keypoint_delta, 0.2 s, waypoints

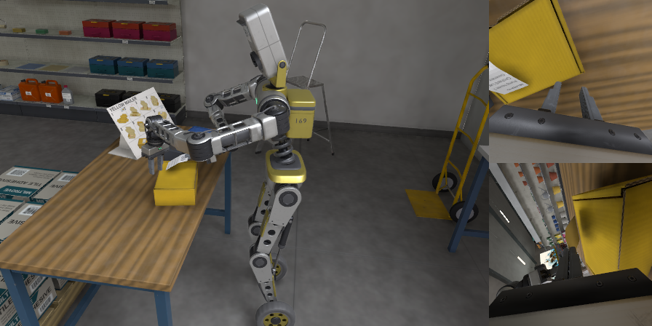R -239 775 1482, -95 25 -19, 26 97 0, 0. L -353 762 1335, -7 100 0, -55 -4 -83, 36. Base. Camera 1723, 1 48 88, 100 -3 0

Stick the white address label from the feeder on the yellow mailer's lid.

R500504481500491489501500490 L500500500 B500500500
